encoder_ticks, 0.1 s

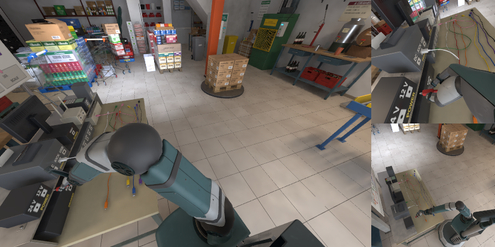R joints -49 29 107 -1 94, 463 510 189, -6 84 -54, 86 -23 -46, 0, tips 13 38 123, 20 58 125, 6 38 69. Torso joints 657. Base. Head -28 42. Camera 14 134 766, 66 -35 -67, -47 -88 0
1493,2376,3261,2042,3116,0,13,38,123,20,58,125,6,38,69,657,0,0,2048,1728,2526

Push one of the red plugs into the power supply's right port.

1491,2378,3249,2066,3129,0,19,60,114,19,35,115,6,38,69,657,0,0,2048,1729,2526
